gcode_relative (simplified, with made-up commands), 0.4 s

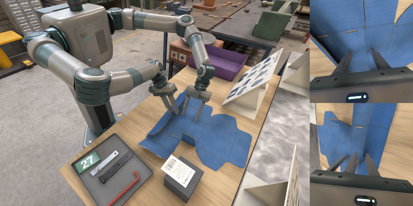R 631 17 65, 49 1 -87, -87 0 -49, 30. L 708 74 19, 0 -43 -90, 100 0 0, 70. Base. Camera 866 -519 694, -40 59 -70, 83 55 -1

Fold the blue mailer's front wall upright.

T1 G91 G1 X15.9 Y-0.1 Z-32.8 A0.0 B0.0 C0.0 S29.7
T2 G91 G1 X-1.2 Y0.0 Z0.9 A0.0 B0.0 C0.0 S70.3
M100 (base) -0.3 0.0 0.0
